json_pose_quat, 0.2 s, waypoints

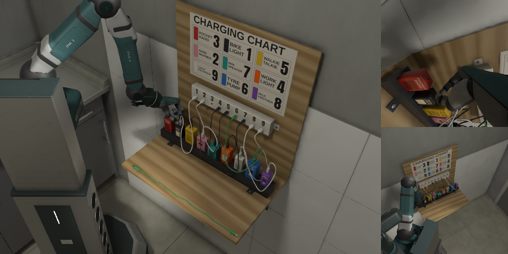R 173 -460 968, -29 -42 -86, 72 -69 10, 0, tips 14 36 123, 16 57 125, 7 44 63. Base. Camera -988 -513 1989, 74 0 -67, 0 -100 0
{"arm": {"position": [0.173, -0.460, 0.968], "rotation": [0.144, 0.893, 0.365, -0.219], "gripper": 0.000, "thumb": [0.014, 0.036, 0.123], "index": [0.016, 0.057, 0.125], "middle": [0.007, 0.044, 0.063]}, "base": [0.000, 0.000, 0.000]}

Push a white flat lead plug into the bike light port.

{"arm": {"position": [0.173, -0.459, 0.961], "rotation": [0.140, 0.894, 0.366, -0.219], "thumb": [0.021, 0.069, 0.107], "index": [0.024, 0.021, 0.105], "middle": [0.007, 0.045, 0.063]}}
